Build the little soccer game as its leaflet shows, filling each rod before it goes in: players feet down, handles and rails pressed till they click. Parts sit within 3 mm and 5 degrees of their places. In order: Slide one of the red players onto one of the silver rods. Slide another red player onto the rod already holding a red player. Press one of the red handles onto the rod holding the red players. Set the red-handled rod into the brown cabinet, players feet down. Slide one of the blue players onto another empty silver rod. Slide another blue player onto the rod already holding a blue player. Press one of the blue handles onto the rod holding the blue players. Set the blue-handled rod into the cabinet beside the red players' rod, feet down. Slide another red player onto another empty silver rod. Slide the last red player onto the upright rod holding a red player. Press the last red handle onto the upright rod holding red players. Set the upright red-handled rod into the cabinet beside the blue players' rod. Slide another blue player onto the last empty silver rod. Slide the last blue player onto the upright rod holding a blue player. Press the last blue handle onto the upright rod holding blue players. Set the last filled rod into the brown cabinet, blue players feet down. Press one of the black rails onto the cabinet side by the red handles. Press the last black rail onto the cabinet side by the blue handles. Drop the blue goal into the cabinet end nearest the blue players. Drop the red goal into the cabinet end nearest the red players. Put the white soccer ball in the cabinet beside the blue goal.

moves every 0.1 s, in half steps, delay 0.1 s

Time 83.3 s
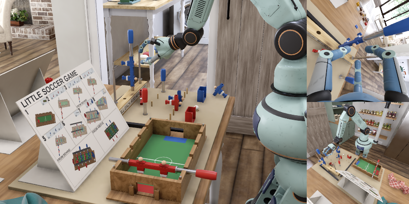C523 R485613641419544539521460589042t500471647i525514646m475514646e561507588

R492532506470500546500
R492528506473498543500
R493520504480498532500
R495514503486498521500
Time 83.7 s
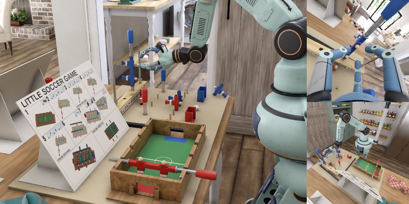C523 R483620643407522531530494595042t500471647i525514646m475514646e556525601

R498506501
R498502500499500504500
hold
hold
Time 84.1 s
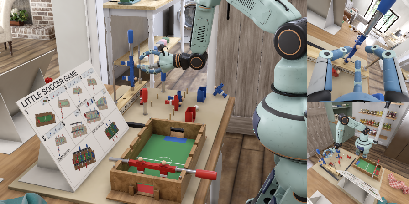C523 R482621643406517530530500595042t500471647i525514646m475514646e556528602

R493500502
R486502507
R477504509
R468506511t500506499i496498500m504498500
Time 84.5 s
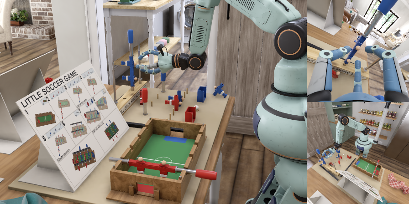C523 R481621643406517529530499595042t500471647i525514646m475514646e555528602

R466506512502498500500
R468506511t500505500m504498500
R477504509500500500500t500504500i496498500m504498500
R486502505t500504500i496498500m504498500
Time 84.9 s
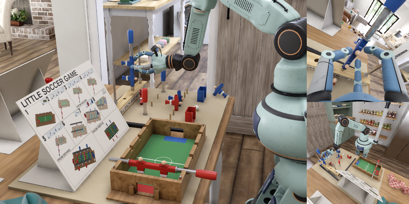C523 R474623646406516529529499596033t500477646i522512646m478513646e552532602

R493500502t500505500i496498500m504498500
R498500500t500504500i496498500m504498500
Rt500504500i496498500m504498500
Rt500499500i496497500m504497500
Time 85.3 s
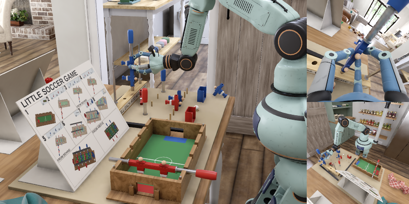C523 R472623646406516529529499596024t500482646i518511646m482511646e552532602

Rt500499500i501500500m504497500
Ri501500500m505497500
Rm505497500
Rm505496500
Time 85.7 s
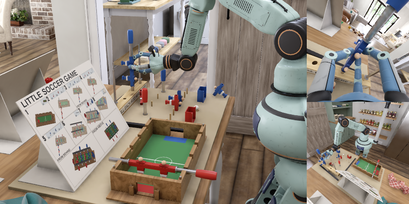C523 R472623646406516529529499596021t500481647i517510647m486509647e552532602

Rm506496499
Rm507495499
Rm507495499
Rm507495499
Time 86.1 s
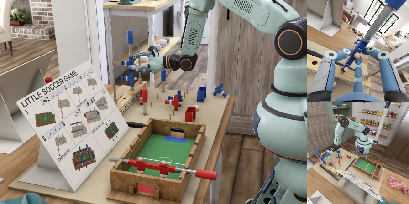C523 R472623646406516529529499596019t500480647i517510647m490507648e552532602

Rt500510496i490494495m511492492
Rt500518492i480488489m520487484
Rt500523488i475485483m525483477
Rt500522488i482489487m521483481
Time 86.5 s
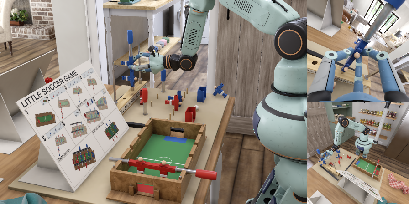C523 R472623646406516529529499596009t500481647i510506644m497506646e552532602

Rt500523487i483489488
R500498500
R500490500t500523488i484489489m520483482
R500480500
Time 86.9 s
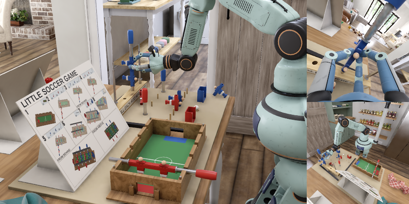C523 R472623646406516529529499596007t500482646i508506643m497506645e552532602

R502462500
R502448500
R503440495499502498500
R508442485496502493500
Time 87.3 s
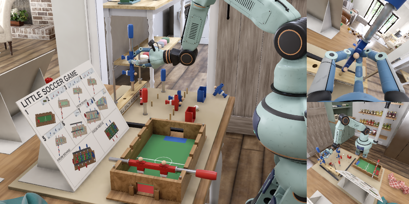C523 R472615646406516529529499596007t500482646i508506643m497506645e554526599

R520444462492506483500m519482482
R533458434486510474500
R538468407482512466500
R537482394478512464500
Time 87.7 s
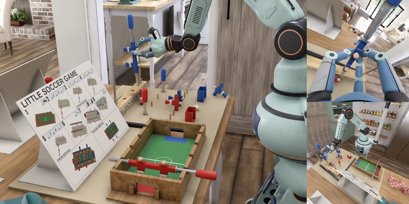C523 R476605638410529532534501594007t500482646i508505643m497506645e559509588

R533494387478510464500i484488489m518481483
R528502383478506464500
R524506382478504464500
R519510383478504465500
